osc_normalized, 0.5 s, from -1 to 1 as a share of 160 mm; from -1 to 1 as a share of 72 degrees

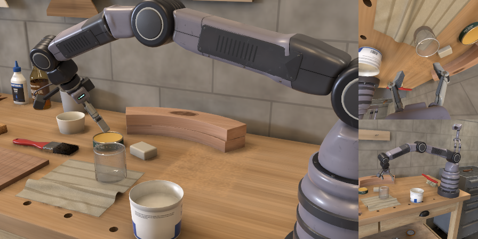R 461 331 173, 6 -50 -87, 99 11 1, 68. Camera -464 459 512, 89 -31 -34, -33 -94 0

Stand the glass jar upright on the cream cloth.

[-0.003, 0.018, 0.072, 0.000, 0.000, 0.000, -1.00]
